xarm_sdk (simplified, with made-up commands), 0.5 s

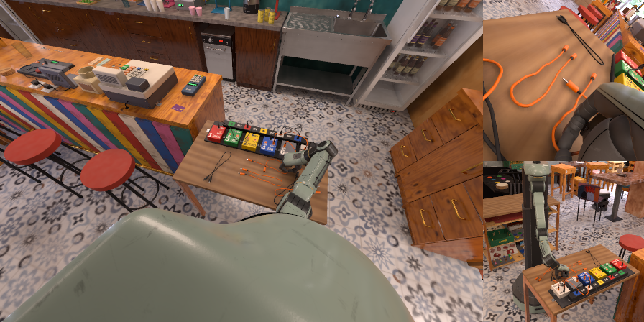R 621 115 2, 5 2 -100, -38 92 0, 0, tips 22 47 130, 26 63 131, 8 54 76, -13 52 68. Base. Head 38 57. Camera 86 43 817, 44 34 -84, 61 -79 0
arm.set_servo_cartesian([620.6, 115.1, 2.2, -179.8, 2.8, -157.4])
arm.set_gripper_position(0)
arm.move_thumb(22.5, 46.6, 130.0)
arm.move_index(25.7, 63.3, 131.4)
arm.move_middle(8.1, 54.0, 75.6)
arm.move_ring(-13.5, 52.1, 67.7)
base.move(0.0, 0.0, 0.0)
head.move(37.5, 56.6)

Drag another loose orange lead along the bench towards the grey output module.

arm.set_servo_cartesian([620.3, 114.8, 14.4, -179.8, 2.9, -157.4])
arm.set_gripper_position(439)
arm.move_thumb(19.3, 1.0, 148.5)
arm.move_index(19.2, 114.3, 148.9)
arm.move_middle(8.1, 52.3, 89.4)
arm.move_ring(-13.4, 48.4, 79.8)
head.move(37.4, 56.6)
